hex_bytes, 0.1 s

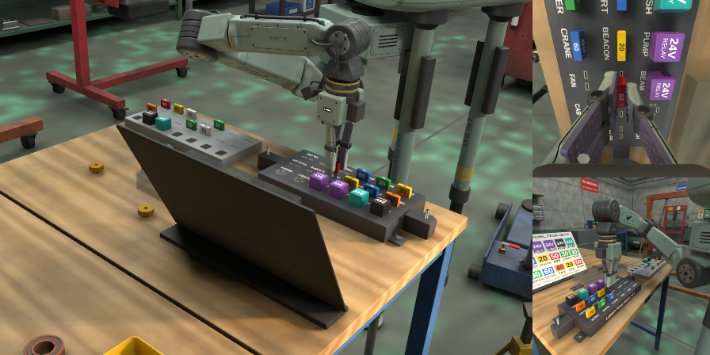R 164 548 1125, 0 100 0, -63 0 -78, 8. Base. Camera 1487, 3 47 88, 100 -5 0

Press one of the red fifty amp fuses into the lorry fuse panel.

7FE801827800800800FFF800800800
